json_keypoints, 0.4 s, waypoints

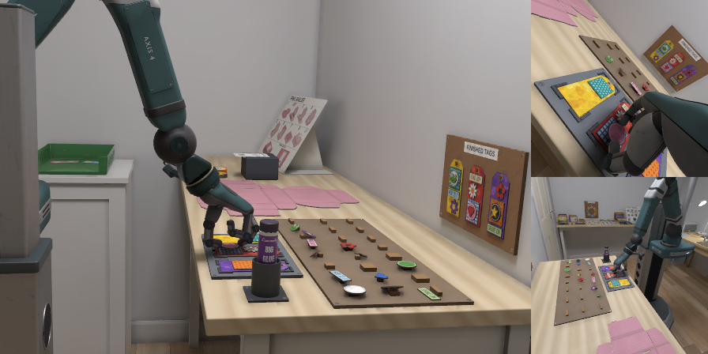R 147 -430 8, -1 0 -100, 18 -98 0, 18, tips 17 23 107, 17 69 108, 7 44 66. Base. Camera -951 -278 343, 97 -19 -17, -18 -98 4
{"arm": {"points": [147.8, -429.8, 128.0, 143.5, -411.4, 8.0, 150.2, -448.8, 8.0], "thumb": [16.7, 23.1, 106.8], "index": [16.9, 68.6, 108.3], "middle": [6.5, 43.6, 66.4]}, "base": [0.0, 0.0, 0.000]}

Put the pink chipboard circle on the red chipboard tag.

{"arm": {"points": [148.0, -429.6, 122.0, 143.6, -411.8, 2.0, 150.0, -448.3, 2.1], "middle": [6.5, 43.6, 66.8]}, "base": [0.1, 0.0, 0.000]}
